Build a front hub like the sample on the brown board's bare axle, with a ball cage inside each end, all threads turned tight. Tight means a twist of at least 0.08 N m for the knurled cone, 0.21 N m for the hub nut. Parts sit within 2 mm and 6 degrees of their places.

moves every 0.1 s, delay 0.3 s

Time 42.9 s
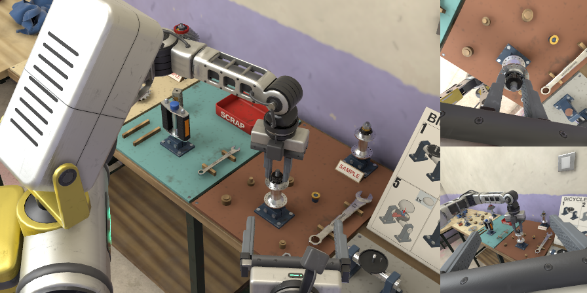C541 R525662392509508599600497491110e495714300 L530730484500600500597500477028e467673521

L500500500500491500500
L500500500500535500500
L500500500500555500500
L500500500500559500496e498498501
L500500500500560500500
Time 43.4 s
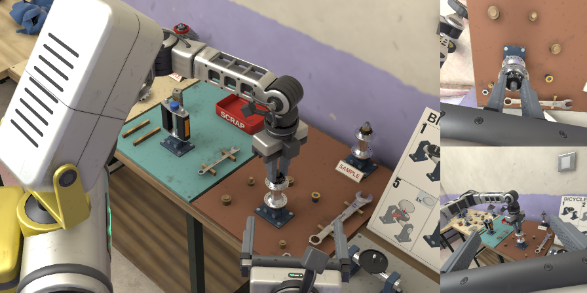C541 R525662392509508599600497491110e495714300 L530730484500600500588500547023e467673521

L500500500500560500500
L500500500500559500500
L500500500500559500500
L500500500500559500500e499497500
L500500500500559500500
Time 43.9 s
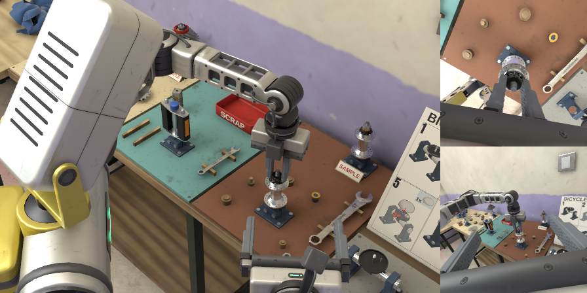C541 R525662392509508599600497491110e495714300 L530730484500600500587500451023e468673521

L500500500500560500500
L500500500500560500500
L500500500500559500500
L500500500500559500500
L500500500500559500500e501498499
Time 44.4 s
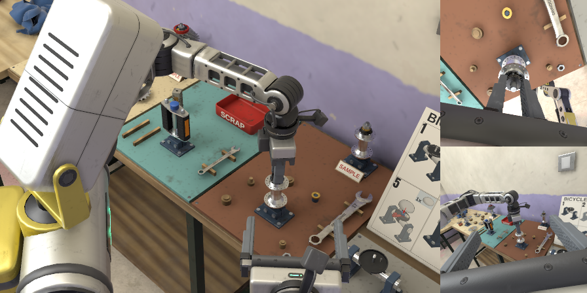C541 R525662392509508599600497491110e495714300 L530730484500600500494500400023e467673521

L500500500500560500500
L500500500500560500500
L500500500500559500500
L500500500500559500500
L500500500500559500500e500499500
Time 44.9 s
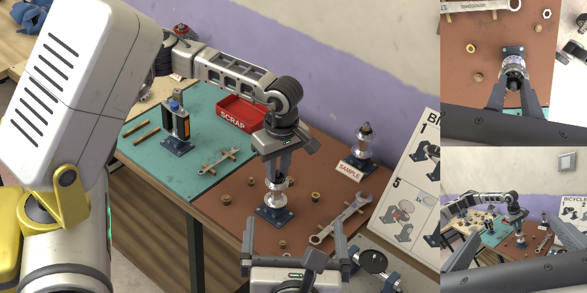C541 R525662392509508599600497491110e495714300 L530730484500600500404500473023e467674521

L500500500500559500500
L500500500500560500500
L500500500500560500500
L500500500500559500500e500498499
L500500500500559500500
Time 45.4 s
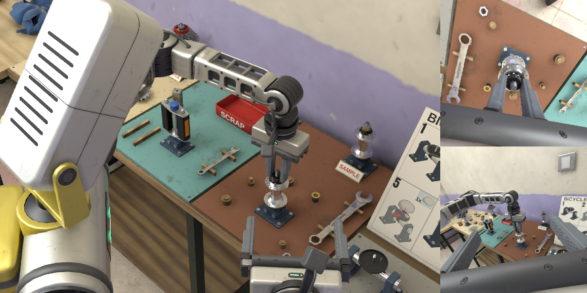C541 R525662392509508599600497491110e495714300 L530730484500600500425500567023e467674521

L500500500500555500500
L500500500500535500500
hold
L500500500500502500500
hold
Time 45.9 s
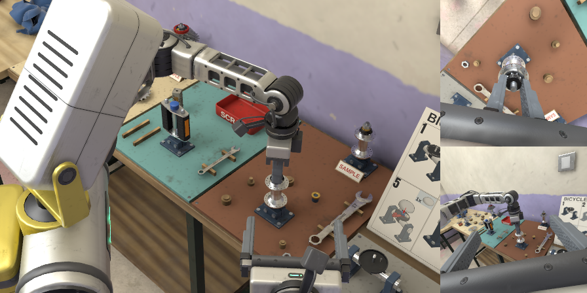C541 R525662392509508599600497491110e495714300 L530730484500600500525500597023e467674521

L500500500500496500510
L500500500500475500506
L500500500500453500500
Re501500500 L500500500500443500500e500497500
L500500500500441500500
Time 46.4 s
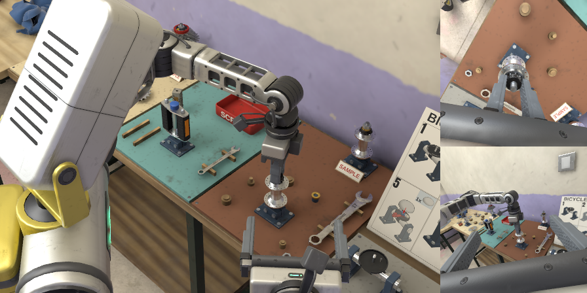C541 R525662392509508599600497491110e495714300 L530730484500600500529500596033e467674521

L500500500500440500500
L500500500500440500500
L500500500500441500500
L500500500500441500500e500497499
L500500500500441500500
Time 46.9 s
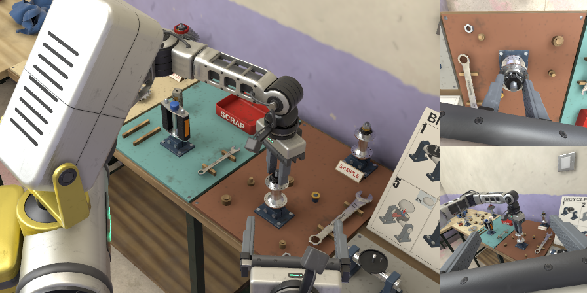C541 R525662392509508599600497491110e495714300 L530730484500600500438500578029e467674521

L500500500500441500500
L500500500500440500500
L500500500500440500500
L500500500500441500500
L500500500500441500500e499496500
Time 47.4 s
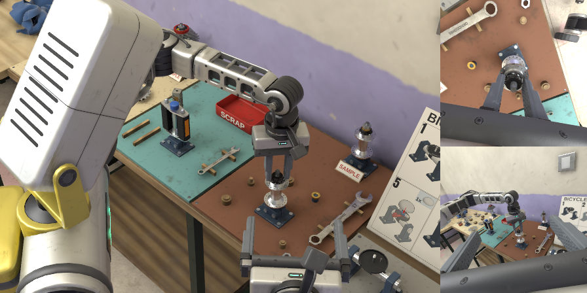C541 R525662392509508599600497491110e495714300 L530730484500600500402500479029e468673521

L500500500500441500500
L500499500500441500500
L500500500500440500500
L500501500500440500500
L500500500500441500500
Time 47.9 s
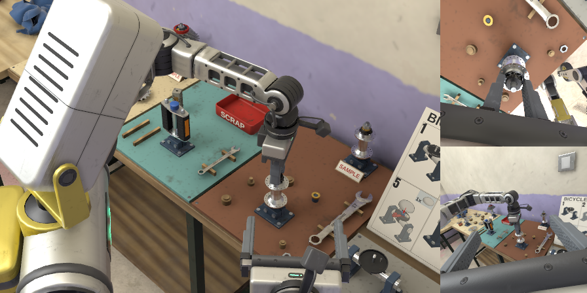C541 R525662392509508599600497491110e495714300 L530730484500600500488500401029e467673521

L500500500500441500500e500499500
L500500500500441500500
L500500500500441500500
L500500500500440500500
L500500500500440500500e500496499
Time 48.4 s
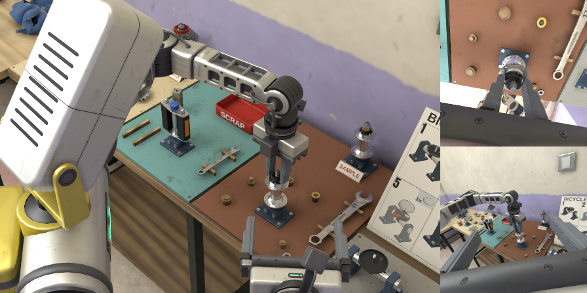C541 R525662392509508599600497491110e495714300 L530730484500600500584500446029e467673521

L500500500500441500500
L500499500500449500491
L500500500500490500500
L500500500500535500500
L500500500500556501500
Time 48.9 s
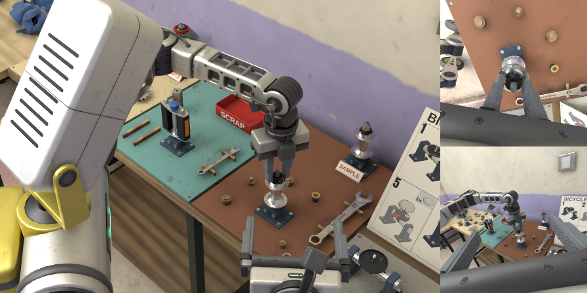C541 R525662392509508599600497491110e496715300 L530730484501600500590499543029e467673521

L500500500500559500496
L500500500500559500500e500499500
L500500500500560500500
L500501500500560500500
L500501500500559500500
